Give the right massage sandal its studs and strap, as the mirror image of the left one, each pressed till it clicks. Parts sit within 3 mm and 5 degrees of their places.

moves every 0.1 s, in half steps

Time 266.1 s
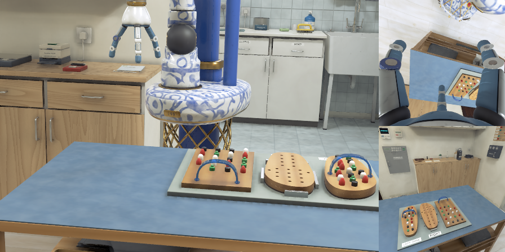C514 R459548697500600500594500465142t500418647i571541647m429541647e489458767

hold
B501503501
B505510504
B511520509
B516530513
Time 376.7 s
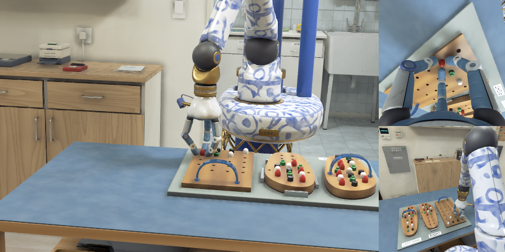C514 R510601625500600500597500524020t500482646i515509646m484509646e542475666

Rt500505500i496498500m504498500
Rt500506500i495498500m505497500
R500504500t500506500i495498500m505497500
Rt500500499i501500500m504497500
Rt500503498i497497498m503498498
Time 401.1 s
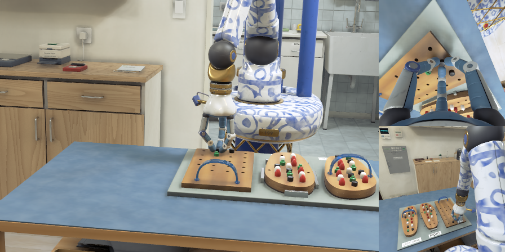C514 R521601634500600500597500524011t500487647i512507647m488507647e546471671

Rt500502499i498499499m502499499
Rt500505498i494496497m506497497
R500502500t500507496i490494495m508495495
R500494500t500507497
R501480502i492495496
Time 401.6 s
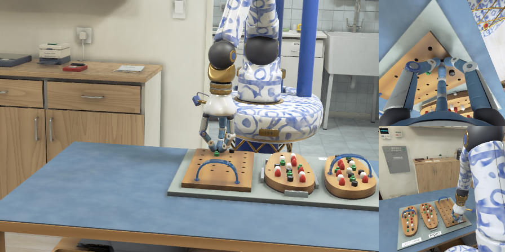C514 R521601634500600500597500524009t500488646i511507646m490506646e546471671

R501462502
R506450498
R530454483500496500500
R556466471500494500500e537490513
R577482461
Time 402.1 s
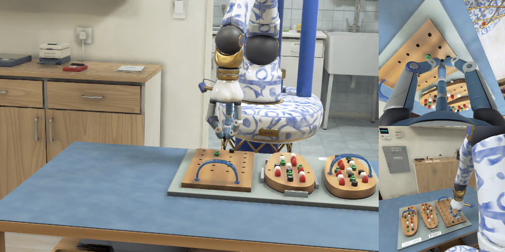C514 R527591631500600499597500526009t500488647i511507646m490506646e552466678

R586494456502496499500
R587500455502494499500
R590500455500494500500
R589500456500494500500
R583500459499494498500
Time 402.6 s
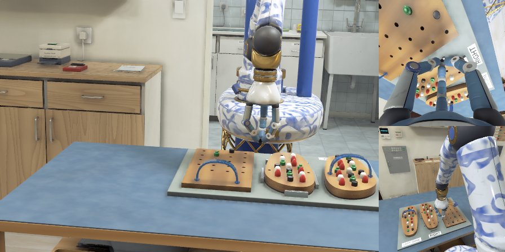C514 R550590619499600500595500531009t500488647i511507646m490506646e561468674

R570504465499494498500
R552510474499494498500
R530514485
R509514495
R500508500
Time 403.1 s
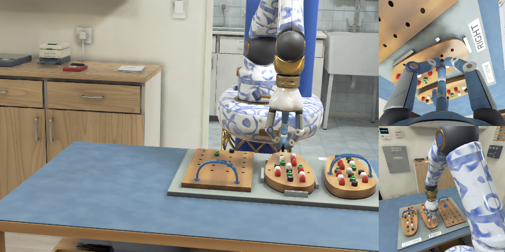C514 R562593614500600500594500534009t500488647i511507646m490506646e566471670

R498504501
hold
R500502500
hold
hold
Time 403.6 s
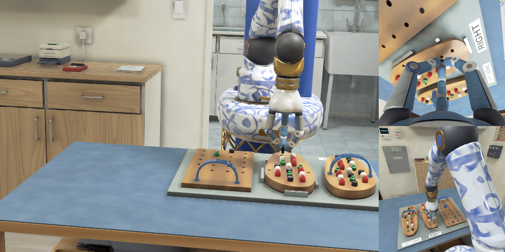C514 R562593614500600500594500534009t500488647i511507646m490506646e566471669

Rm507497497
hold
hold
R497508500
R497516500
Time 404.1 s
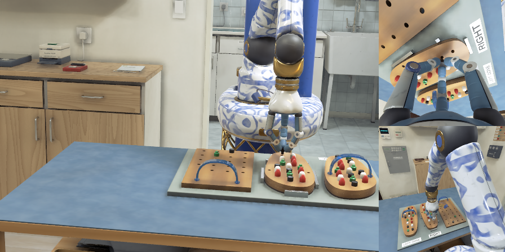C514 R561595614500600500594500534009t500488646i511507646m490506646e566472669

R499518498
R500514500
R500512500
R500512500
R500508500
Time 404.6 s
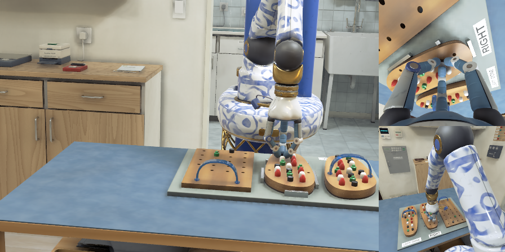C514 R561598614500600500594500534009t500488646i511507646m490506646e566474666

hold
R500500500
hold
Rt500505498i494496497m505497497
Rt500502499i498499499m502499499
Rt500499500i501500500m499500500
Rt500499500i501501500m499501500
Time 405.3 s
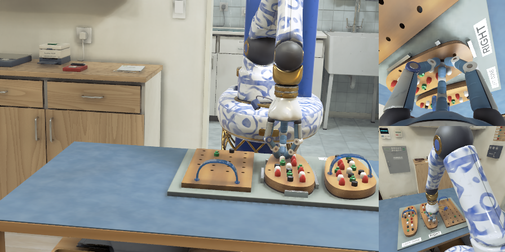C514 R561599613500600500594500534011t500487647i512507647m489507647e566474666

Rt500498500i502501500m498501500
Rt500498500m498501500
Rt500496500i503502500m496502500
Rt500496500i502501500
hold
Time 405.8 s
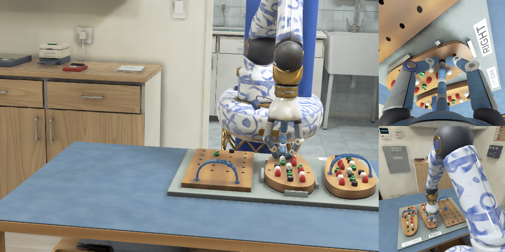C514 R561598613500600500594500534019t500483647i515509647m485509647e566474666

Ri501500500
R500496500
R498482501e508494512
R493468504
R467468523
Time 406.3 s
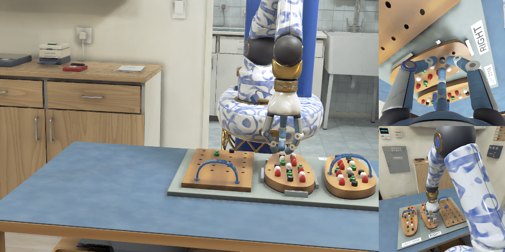C514 R560594614500600500594500534021t500482647i516509647m484509647e566472668

R437476540
R416486553500504500500
R412494557501508502500
R413500555501510502500
R419502550501508502500
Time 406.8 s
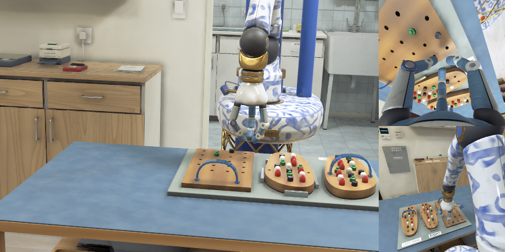C514 R539592628500600499596500529021t500482647i516509647m484509647e557467677

R434506540500508500500
R455512528500508500500
R479514515501506502500
R494514505
R500510500
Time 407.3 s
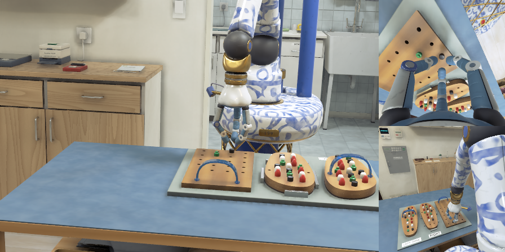C514 R531595633500600500597500524021t500482647i516509647m484509647e552467677

hold
hold
R500500500
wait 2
R500512500
R500524500
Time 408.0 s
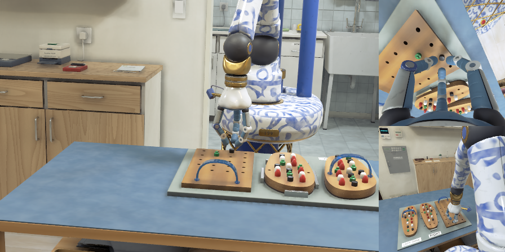C514 R531597633500600500597500524021t500482647i516509647m484509647e552467676

R499530498
R500526500
R498518501
R500508500
R500504500
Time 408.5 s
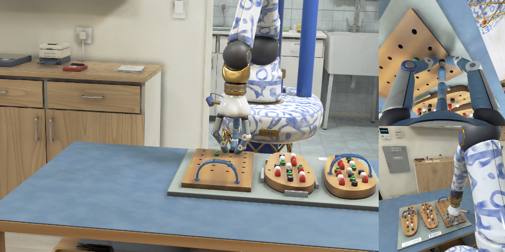C514 R531601633500600500597500524021t500482647i516509646m484509646e551470672

Rm499500500
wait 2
Rt500505500i496498500m504498500
hold
Rt500505500m504498500
Rt500506500i496498500m504497500
Ri501500500m504497500
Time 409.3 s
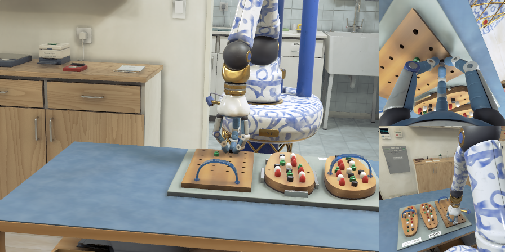C514 R530601633499600499597501524012t500486648i513507647m489507647e551470672

Rt500506499i501500500m504497500
Rt500508499m500500499
Rt500504498i496498498m503498498
Rt500507497i491495496m507496496
Rt500508495i489494495m510494495
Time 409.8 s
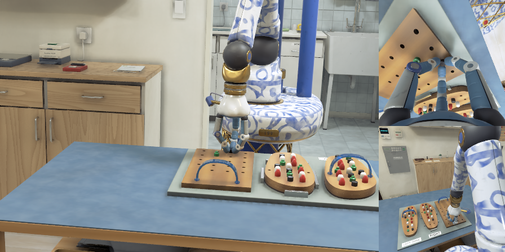C514 R530601632499600499597501525009t500488648i512507646m490506646e551470672

R503498503i491495496
R503486503e506494508
R503466500t500506497i492496496m507496496e514486522
R506446498t500505498i493496497m506497497
R526446491
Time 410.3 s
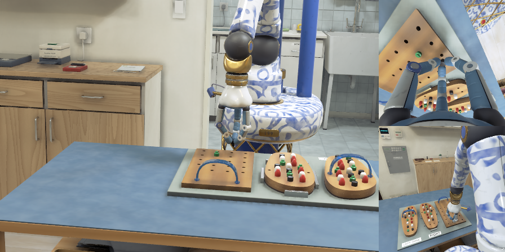C514 R532593632500600499597501524009t500488647i512507647m490506646e553467676

R561464480m507496497
R590482471502500499500t500506497i492496496m508496496
R602494466t500505498i493497497m506497497
R604498465i492496496m507497496
R602500466m506497497
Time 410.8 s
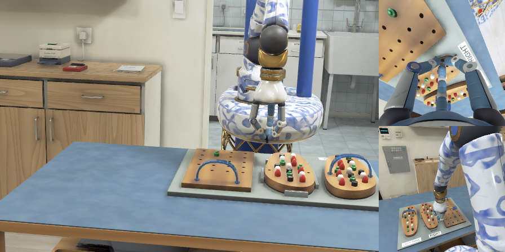C514 R555590624499600500597500524009t500488647i512507647m490506647e562466678

R593504471
R574508476t500506497m507496496
R550510484t500505498i493496497m507497497e527512485
R522512492
R506512498
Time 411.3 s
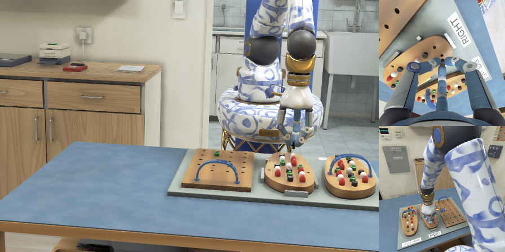C514 R569592620500600500597500524009t500488647i512507647m490506647e570469675

R497508500i493496496
R498504501
hold
hold
hold
R497508500
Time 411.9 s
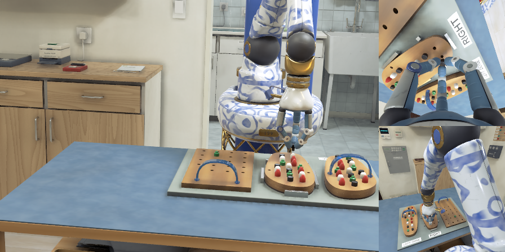C514 R569593620500600500597500524009t500488647i512507647m490506647e570469674

R497516500
R499518498
R500514500
R500512500
R500512500
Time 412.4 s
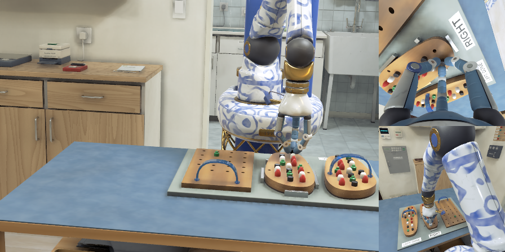C514 R569597620500600500597500524009t500488647i512507647m490506647e570471671

R500508500
Ri492497496
hold
hold
Rt500502499i496498498m504498498
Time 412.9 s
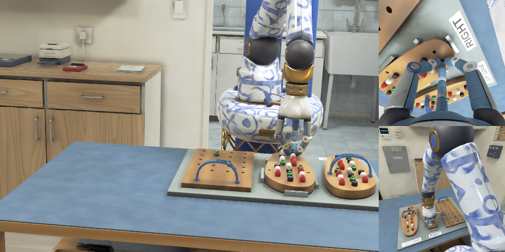C514 R569598620500600500597500524009t500488647i512508647m490506647e570472670

Rt500499500i500499500m501500500
Ri501500500m499501500
Rt500498500i501501500m499501500
Rt500498500i502501500m498501500
Rt500497500i502502500m497501500
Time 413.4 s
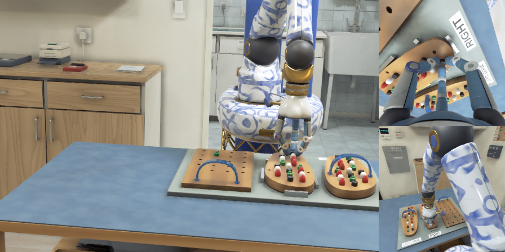C514 R569598620500600500597500524013t500486648i514508647m489507647e570472670

Rt500495500i504502500m495503500
Rt500496499i502501499
hold
Rm499500500
R498490501
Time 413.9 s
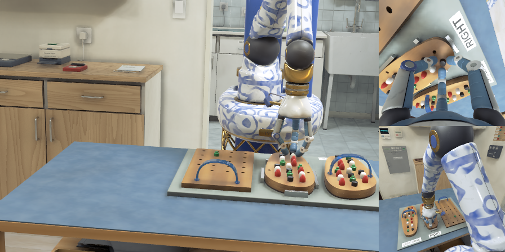C514 R569598620500600500597500524022t500481647i517510646m484510647e570472670

R496472501
R476466502
R439472505
R407484508
R391494508
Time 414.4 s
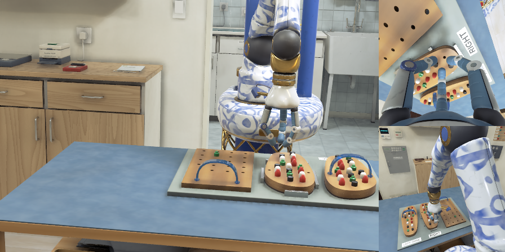C514 R558592621500600500597500524022t500481647i517510646m484509647e564468674

R389498508
R389500508e462504493
R393500510
R397500509
R410504508
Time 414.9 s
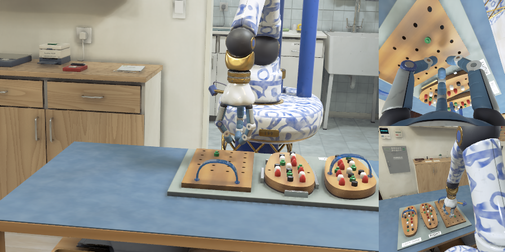C514 R529592623501600500597499525022t500481647i517510646m484509647e552469673

R433510504
R461512504
R483514501
R497510500
R502506499
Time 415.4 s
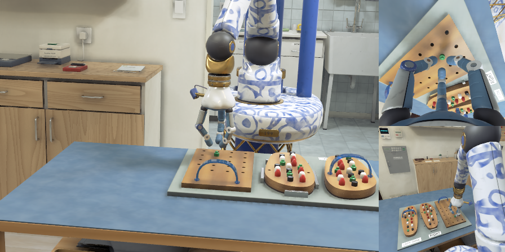C514 R520595624500600500597500524022t500481647i517510646m484509647e547471670

hold
R500502500
hold
hold
hold
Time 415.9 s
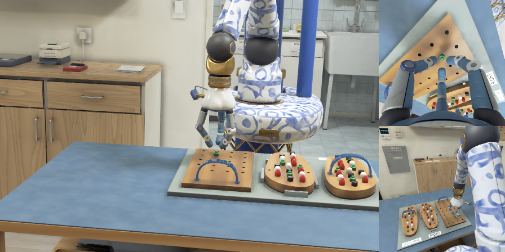C514 R520595624500600500597500524022t500481647i517510646m484509647e547472670

R500512500
R500524500
R500528500
R500524500
R500518500
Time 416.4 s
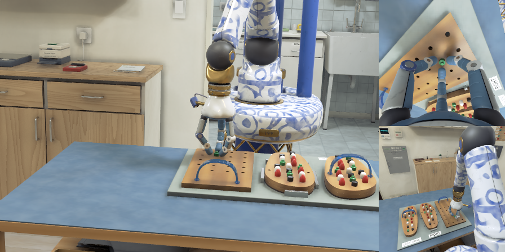C514 R520601624500600500597500524022t500481647i517510646m484509647e546474667

R500510500
Ri500500501
hold
R500504500
Rm499501500
Rt500503500i498498500m503499500
Rt500505500i496497500m505498500
hold
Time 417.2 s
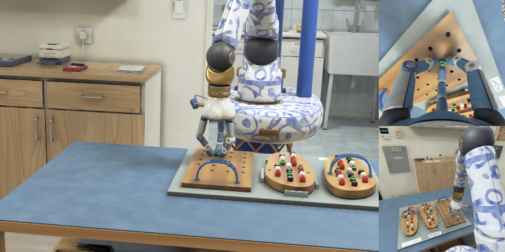C514 R520601624500600500597500524016t500484647i514508647m487508647e546474666

Rt500505500i496498500m504497500
R501504502t500505500i496498500m504497500
Rt500506500i500501500m504497500
Rt500507499i500500499m500500499
Rt500508499i500500499m500500499
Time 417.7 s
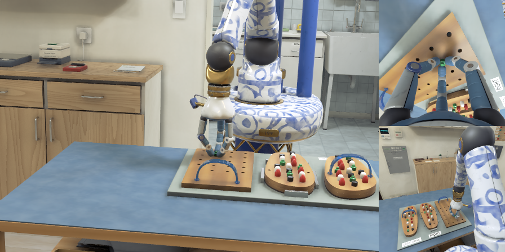C514 R519601623500600499597501524011t500487648i514508647m489507647e546474666

Rt500505497i494496497m506496497
Rt500507496i490494496m511493495
R505504503t500508495i489494495
R503492503t500507496
R501476502m510495495
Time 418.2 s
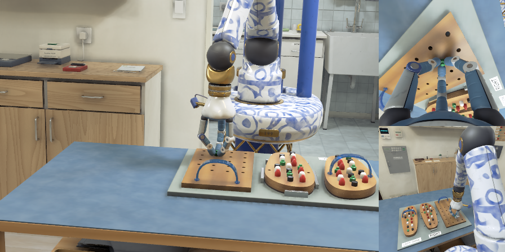C514 R520600624500600500597500524009t500488647i512507647m490505647e546474666

R506454500t500506497i491496496m509496496
R516442500t500505498i493497497m507497496
R550454497500498500500m508497496
R587474494500494500500t500506497i492496496m509496495e545482522
R609490492500492500500t500505497m508497496e551488514
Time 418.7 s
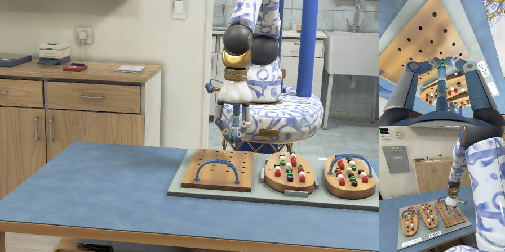C514 R533590623500600499596500527009t500488647i512507647m490506647e553468674

R613498494500492500500
R610500493502492499500t500505498
R607500493502494499500
R593504495502494499500
R570510496499494498500
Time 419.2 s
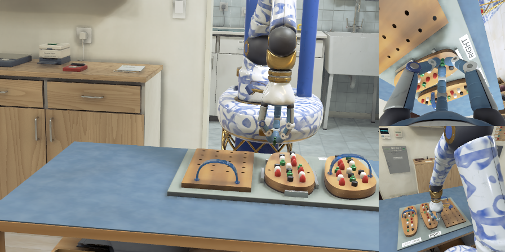C514 R559590621499600500594500533009t500488647i512507647m490506647e564467676

R538514499499494498500
R513514500
R500508500
R499504498
R500502500
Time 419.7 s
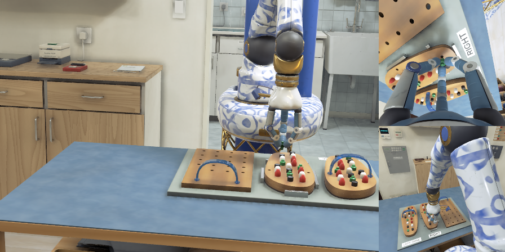C514 R562593621500600500594500535009t500488647i512507647m490506647e565468674

hold
hold
R499508498
R497516497
R497516497
R500514497
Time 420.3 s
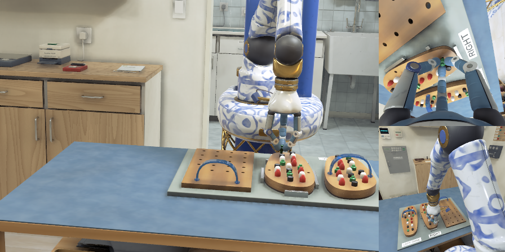C514 R562596621500600500594500535009t500488647i512507647m490506647e565470672

R500512500
R500512500
hold
R500502500
hold
